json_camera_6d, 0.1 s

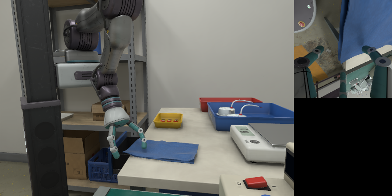R -60 150 549, 32 92 -25, 59 -40 -71, 93, tips 0 -53 123, 46 26 123, -46 26 123. Camera 987, -3 -99 -14
{"arm": {"position": [-0.060, 0.150, 0.549], "rotation": [0.745, -0.077, 0.663, 0.588, -0.395, -0.706], "gripper": 0.093, "thumb": [0.000, -0.053, 0.123], "index": [0.046, 0.026, 0.123], "middle": [-0.046, 0.026, 0.123]}}

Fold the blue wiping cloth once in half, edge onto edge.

{"arm": {"position": [-0.060, 0.150, 0.547], "rotation": [0.754, -0.083, 0.651, 0.575, -0.396, -0.716], "gripper": 0.093, "thumb": [0.000, -0.054, 0.123], "index": [0.046, 0.026, 0.123], "middle": [-0.046, 0.026, 0.123]}}
